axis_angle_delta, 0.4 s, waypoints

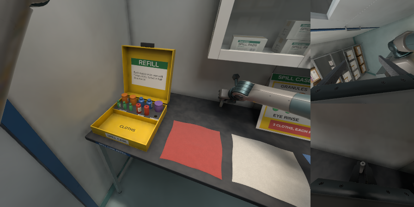R 797 -470 58, 71 -20 -67, -27 -96 0, 16. L 48 290 666, -63 24 -73, 63 -39 -67, 128. Base. Head -2 36. Camera 142 -5 515, 81 -3 -59, -4 -100 0

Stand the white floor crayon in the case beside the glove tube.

right position: -9.8 11.2 3.2; rotation: 0.02 0.01 1.00 19.2; gripper: 1.3
left position: 0.0 0.0 0.0; rotation: -1.00 -0.05 0.01 0.1
base: 0.0 0.0 0.0
